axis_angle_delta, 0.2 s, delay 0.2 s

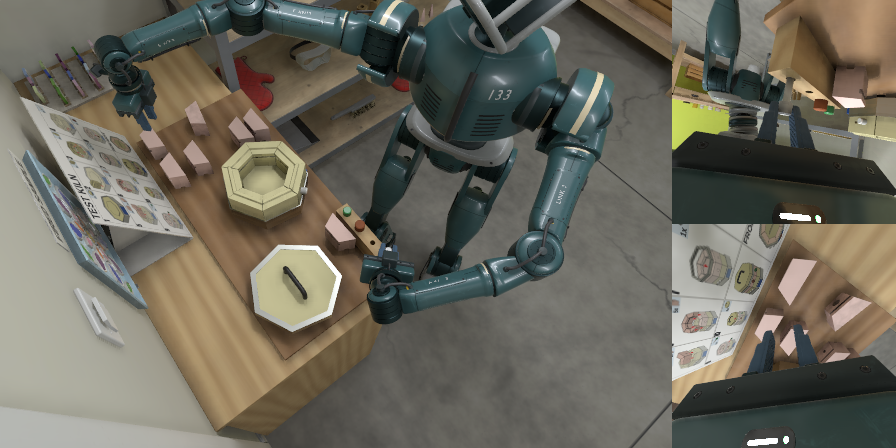R 400 -688 992, 0 -1 -100, -94 -33 0, 28. L 393 -11 919, -78 -26 -57, 31 -95 0, 17. Base. Camera 831 69 1872, -41 -21 -89, -48 88 2

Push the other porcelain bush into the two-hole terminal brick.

right position: 0.0 0.0 0.0
left position: -1.6 -2.4 2.7; rotation: 0.15 -0.70 -0.70 16.7; gripper: 0.9
base: 0.0 0.0 0.0
